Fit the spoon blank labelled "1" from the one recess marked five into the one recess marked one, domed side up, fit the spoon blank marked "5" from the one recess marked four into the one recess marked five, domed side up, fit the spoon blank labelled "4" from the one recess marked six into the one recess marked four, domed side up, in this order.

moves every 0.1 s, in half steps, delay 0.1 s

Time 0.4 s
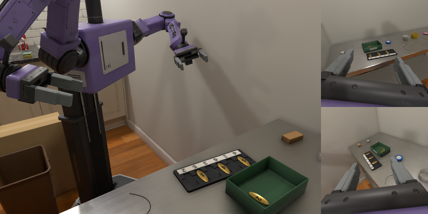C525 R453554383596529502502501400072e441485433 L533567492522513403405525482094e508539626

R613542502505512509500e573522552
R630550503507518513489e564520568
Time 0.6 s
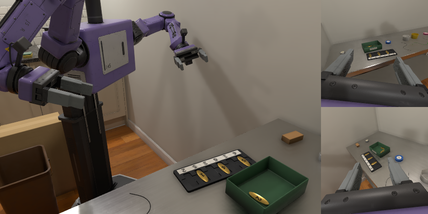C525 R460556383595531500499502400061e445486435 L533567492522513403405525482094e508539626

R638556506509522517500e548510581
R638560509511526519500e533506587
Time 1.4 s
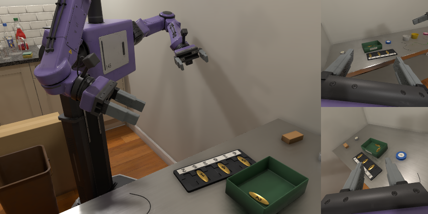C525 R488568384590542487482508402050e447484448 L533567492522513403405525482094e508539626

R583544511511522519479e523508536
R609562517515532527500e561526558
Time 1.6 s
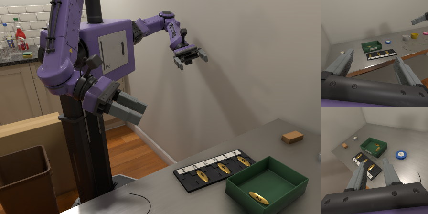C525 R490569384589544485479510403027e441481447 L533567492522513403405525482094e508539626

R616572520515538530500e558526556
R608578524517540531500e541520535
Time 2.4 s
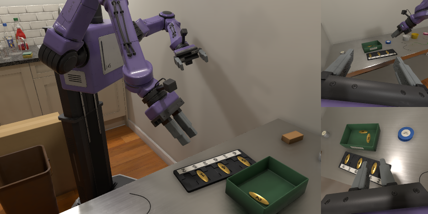C525 R522594391556575465436513424027e457490454 L533567493522513403405525482094e508539626

R542580518517540531500
R534582512518540529500
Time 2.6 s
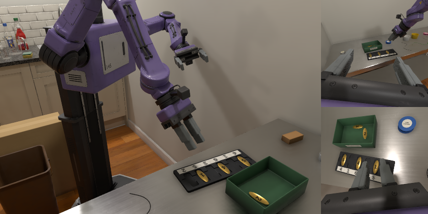C525 R525599393549579464429511430027e458491452 L533567493522513403405525482094e508539626

R527580508518540529500
R519576502516538528500
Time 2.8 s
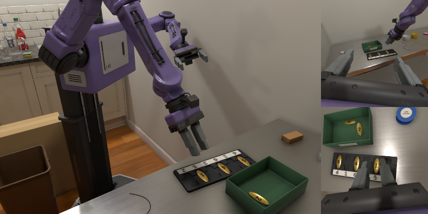C525 R527606393538585463421509439027e460493444 L533567492522513403405525482094e508539626

R511568499516534525500
R505554494512528520500
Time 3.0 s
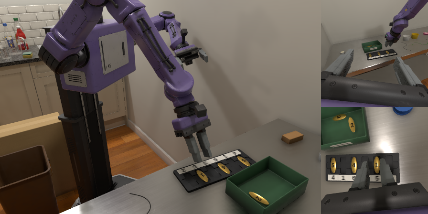C525 R529613394525590464414504450027e463500434 L533567492522513403405525482094e508539626

R502540494510522516500
R499524494
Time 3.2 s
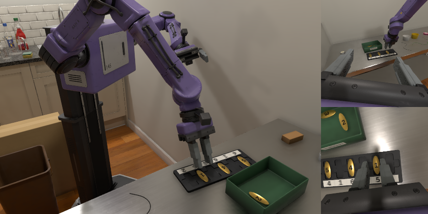C525 R530616393520591465411502455027e465503431 L533567492522513403405525482094e508539626

hold
hold
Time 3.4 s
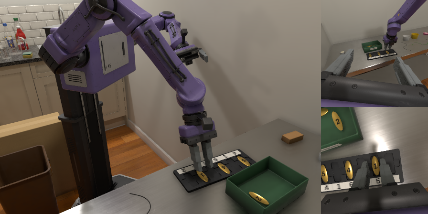C525 R530618393516593466409500458027e466505429 L533567492522513403405525482094e508539626

R499502502
hold
hold
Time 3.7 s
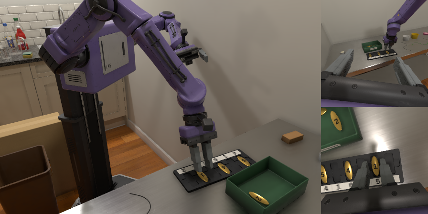C525 R529618393516593466409500458027e466506429 L533567493522513403405525482094e508539626

R502514497
R503536492
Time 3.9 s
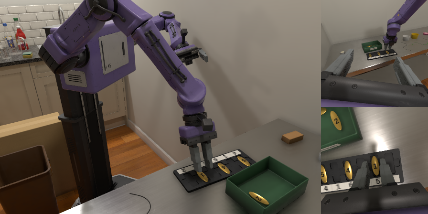C525 R529619393516593466409500458027e466506429 L533567492522513403405525482094e508539626

R505544491
R503538492
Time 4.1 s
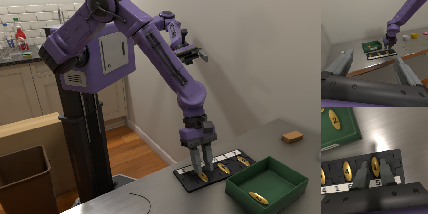C525 R530621392516593466409500458027e467507429 L533567493522513403405525482094e508539626

hold
hold
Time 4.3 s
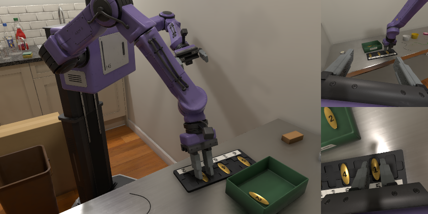C525 R530624392515593466409500458027e469510428 L533567492522513403405525482094e508539626

hold
R500500500500500500473
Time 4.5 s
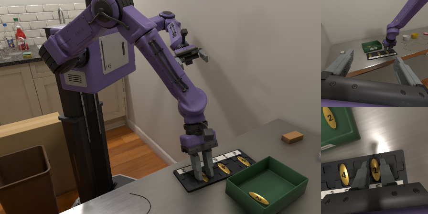C525 R530625392516593466409500458027e469511428 L533567492522513403405525482094e508539626

hold
hold
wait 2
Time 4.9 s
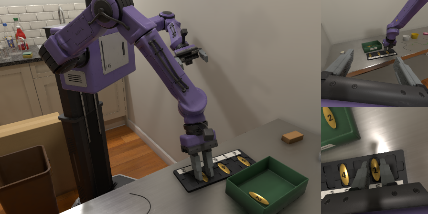C525 R530625392516593466409500458027e469511428 L533567492522513403405525482094e508539626

hold
hold
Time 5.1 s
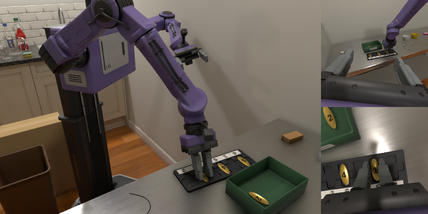C525 R530625392516593466409500458019e469511428 L533567492522513403405525482094e508539626

hold
R500488500
R502478501
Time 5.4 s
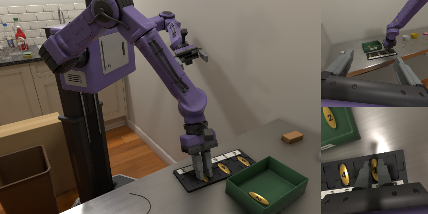C525 R530625392516593466409500458019e469511428 L533567492522513403405525482094e508539626

R518470509
R539472518e507500513
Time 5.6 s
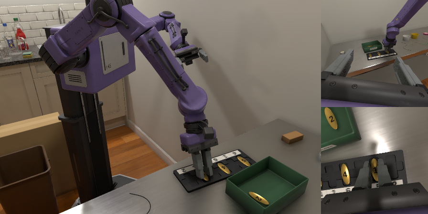C525 R530623392516593466409500458019e468510428 L533567492522513403405525482094e508539626

R568478530
R589486542
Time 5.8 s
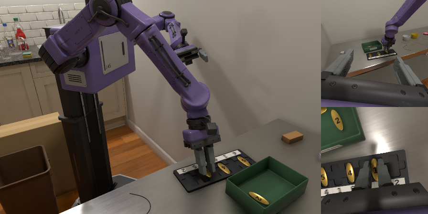C525 R533621393516593466409500458019e468509428 L533567492522513403405525482094e508539626

R603496547
R606502550
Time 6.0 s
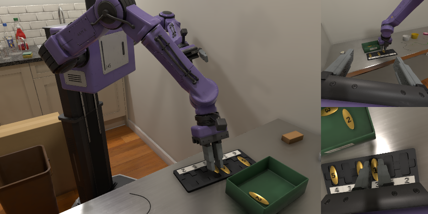C525 R540620396515593466409500458019e471511430 L533567493522513403405525482094e508539626

R592510544
R574514538
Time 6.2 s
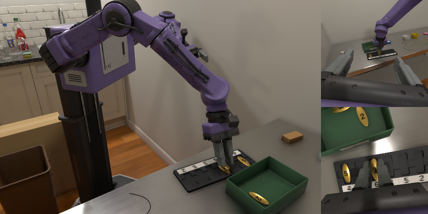C525 R549620400515593466409499458019e474516432 L533567493522513403405525482094e508539626

R547512524
hold
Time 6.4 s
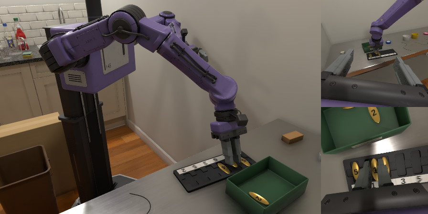C525 R556621403515593466409499458019e478524434 L533567492522513403405525482094e508539626

hold
R502500501
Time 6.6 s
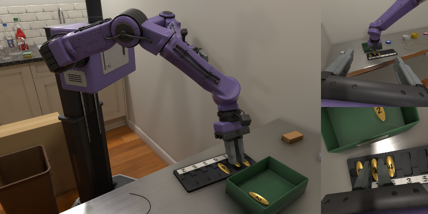C525 R557622404515593466409500458019e479524434 L533567493522513403405525482094e508539626

hold
hold
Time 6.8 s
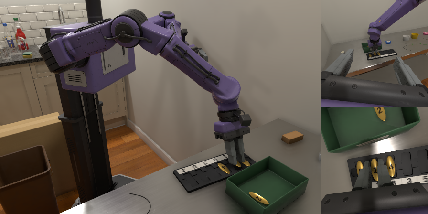C525 R557622404516593466409500458019e479525434 L533567492522513403405525482094e508539626

R500506500
R499514502
R499518502
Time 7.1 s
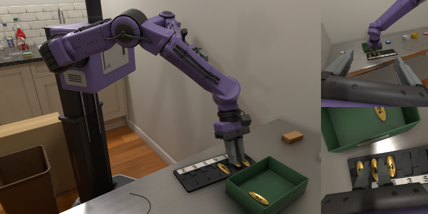C525 R557622404516593466409500458019e479525434 L533567493522513403405525482094e508539626

R500518500
R500512500
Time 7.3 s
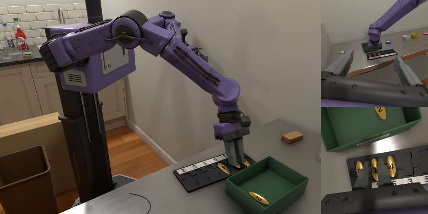C525 R557623404515593466409500458019e479526434 L533567493522513403405525482094e508539626

R500508500500500500510
R500502500500500500509
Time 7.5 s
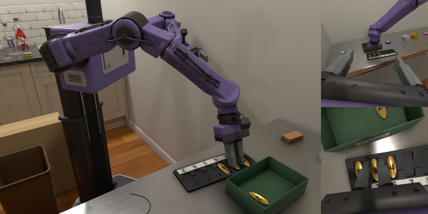C525 R557624404515593466409500458019e479526434 L533567492522513403405525482094e508539626

hold
hold
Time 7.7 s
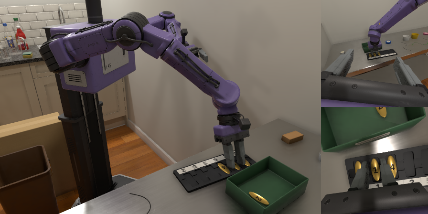C525 R557625404515593466409500458029e480527434 L533567492522513403405525482094e508539626

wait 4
R498490499
R502480501
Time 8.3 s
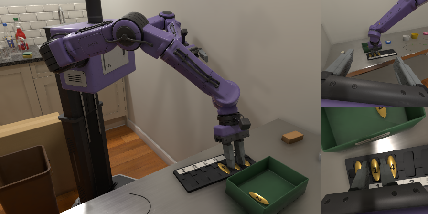C525 R557625404515593466409500458028e480527434 L533567492522513403405525482094e508539626

R514466508498500499500
R531464519497500498500
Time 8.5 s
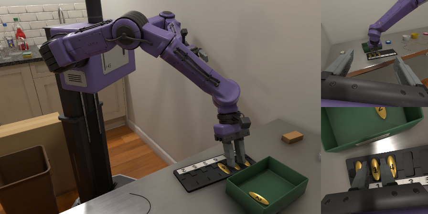C525 R557623404516593466409500458028e479526434 L533567492522513403405525482094e508539626

R546474526494500498500
R551488529494500498500
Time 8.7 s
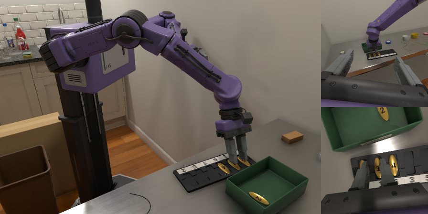C525 R559620405516592465409500458028e479525435 L533567492522513403405525482094e508539626

R538500522
hold
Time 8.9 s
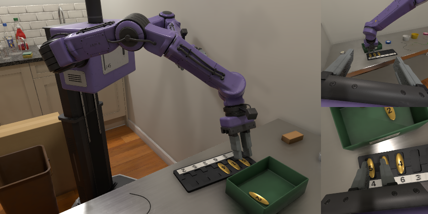C525 R564619408516592463409500458028e481529438 L533567493522513403405525482094e508539626

hold
R502500501
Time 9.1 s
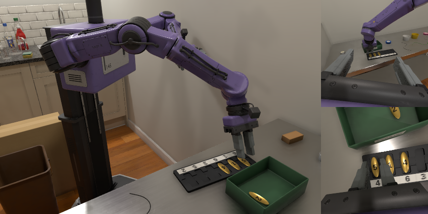C525 R565620409516591463409499458028e482530439 L533567493522513403405525482094e508539626

hold
hold
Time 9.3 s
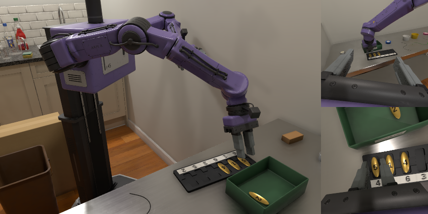C525 R565619409517591463409500458028e482531439 L533567492522513403405525482094e508539626

R502518497
R502532494
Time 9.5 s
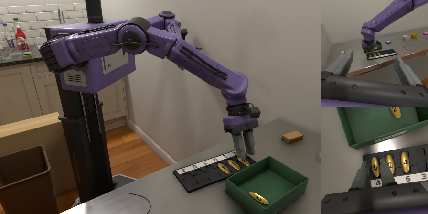C525 R565620409517591463409500458028e482531439 L533567493522513403405525482094e508539626

R503536492
R502526494
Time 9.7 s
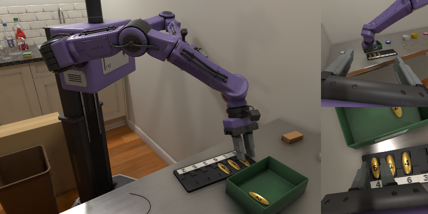C525 R565622408517591463409500458028e482532439 L533567493522513403405525482094e508539626

hold
hold
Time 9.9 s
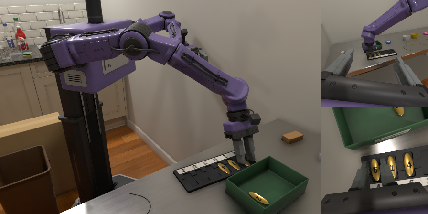C525 R566624408517591463409500458028e483535438 L533567492522513403405525482094e508539626

hold
R500500500500500500473
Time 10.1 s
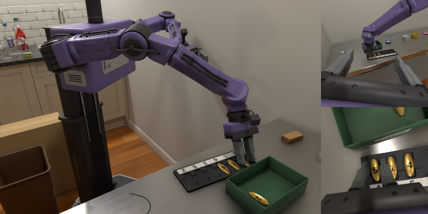C525 R565625408517591463409500458028e483535438 L533567493522513403405525482094e508539626

hold
hold
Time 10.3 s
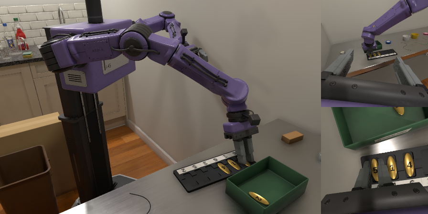C525 R565625408517591463409500458019e483535438 L533567493522513403405525482094e508539626

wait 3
R500488500
R496478499
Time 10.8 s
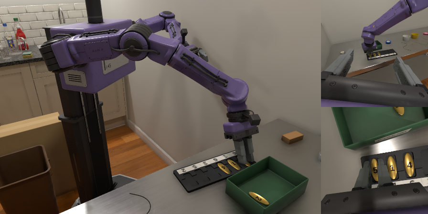C525 R566625408517591463409500458019e483535438 L533567493522513403405525482094e508539626

R482470491e489456501
R459470481
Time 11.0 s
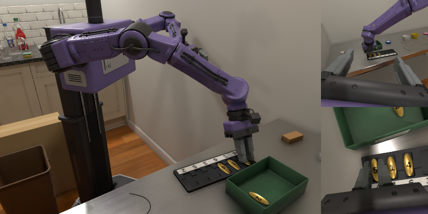C525 R565623408517591463409500458019e483534438 L533567492522513403405525482094e508539626

R432476467
R409482457
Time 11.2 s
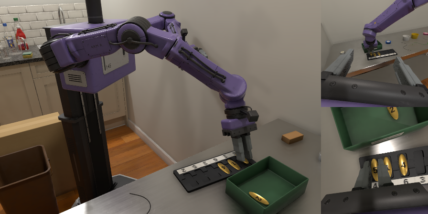C525 R561620406517591463409500458019e480527438 L533567493522513403405525482094e508539626

R396488451
R389494451
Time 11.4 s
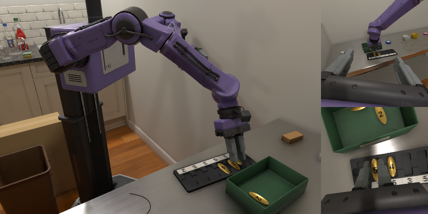C525 R553619402517591463409500458019e477519435 L533567493522513403405525482094e508539626

R387500450
R389508451
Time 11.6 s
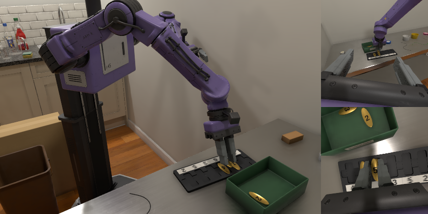C525 R547619399517591463409500458019e475516434 L533567492521513403405525482094e508539626

R404514458
R423518465
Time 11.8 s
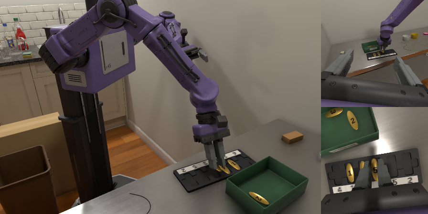C525 R538619395517591463409500458019e472511432 L533567493521513403405525482094e508539626

R452514477
hold
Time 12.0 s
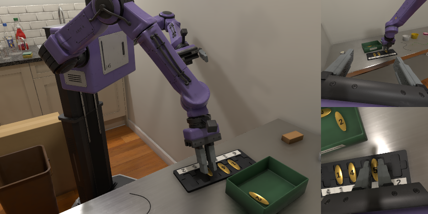C525 R532621392517591463409500458019e469509431 L533567492522513403405525482094e508539626

hold
hold
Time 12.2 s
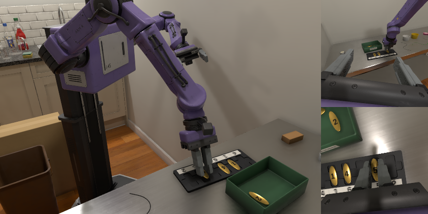C525 R530622391517591463409500458019e469508430 L533567492522513403405525482094e508539626

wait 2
R500506500
R499514502
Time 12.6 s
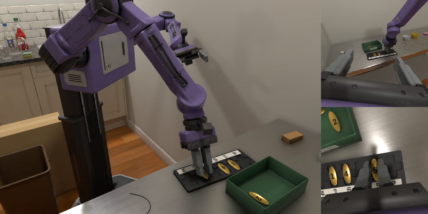C525 R530621391517591463409500458019e469508430 L533567493522513403405525482094e508539626

R499518502e511510509
R500518500
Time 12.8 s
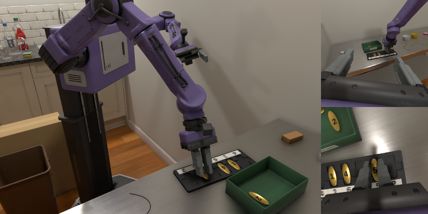C525 R530622392517591463409500458019e469509430 L533567492522513403405525482094e508539626

R500512500
R498508499500500500510
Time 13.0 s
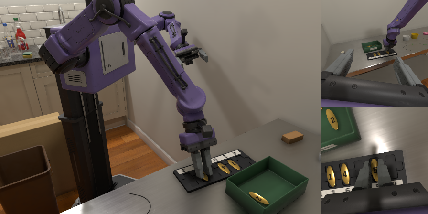C525 R530624392517591463409500458019e470509431 L533567492522513403405525482094e508539626

R498504499500500500509
hold
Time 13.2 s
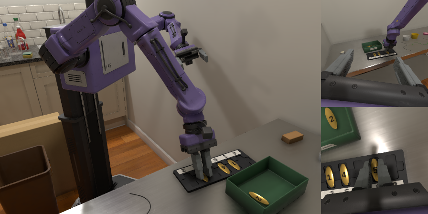C525 R530625392517591463409500458021e470510431 L533567492522513403405525482094e508539626

hold
hold
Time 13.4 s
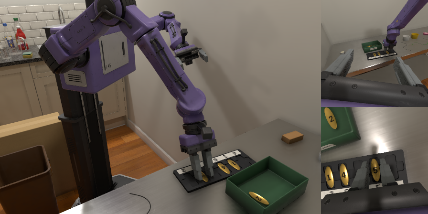C525 R530625392517591463409500458028e470510431 L533567493522513403405525482094e508539626

hold
R500490500
R505478504
R534464519
